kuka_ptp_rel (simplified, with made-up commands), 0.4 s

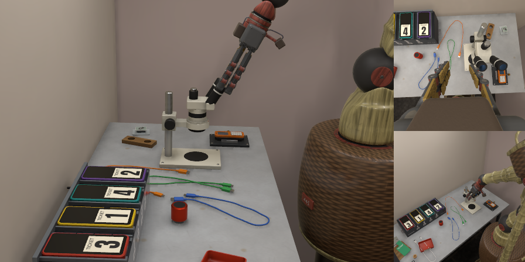R joints 27 -24 23 131 7 25 -13, 402 -171 292, 40 -15 -90, -33 -95 1, 54. Torso joints 266. Camera 910 1081 651, -30 -89 -35, -95 31 3

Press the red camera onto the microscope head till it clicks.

PTP_REL {A1 -13.80, A2 10.09, A3 1.40, A4 -7.05, A5 -10.92, A6 2.33, A7 22.55}
